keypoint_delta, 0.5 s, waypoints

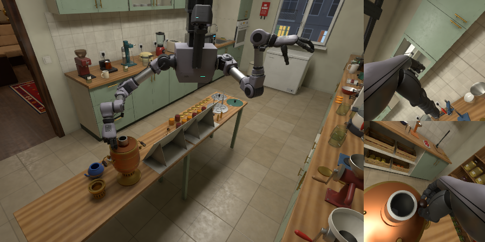R -374 786 899, 0 100 0, 27 0 -96, 19, tips 15 34 123, 23 70 125, 5 66 125, -12 42 57, -27 38 53. L 587 249 981, 69 69 -21, -56 69 45, 96, tips 15 12 123, 26 -105 124, 5 -106 125, -16 -106 122, -40 -102 103. Base. Camera 1117, 2 55 83, 100 -4 0

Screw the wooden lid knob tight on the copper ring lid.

R498500499471501486525501517t500500500i500501500m500499499r500498508l500500506 L500500500 B500500500
